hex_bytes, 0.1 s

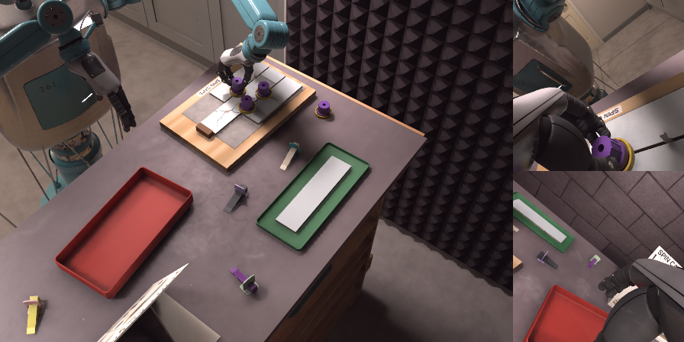R -338 881 866, 0 100 0, 69 0 -73, 96, tips 15 -12 123, 21 106 124, 4 106 125. L -87 1061 1139, 0 100 1, 93 0 -36, 21, tips 15 -29 124, 24 -64 125, 6 -65 125. Base. Camera 1130, -3 79 62, 100 3 0

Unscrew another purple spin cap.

8008008008008008000008008008008008008008008008008017FB7FE8027F658AEEB7FD82180E8057DD80E8037F4800800800800
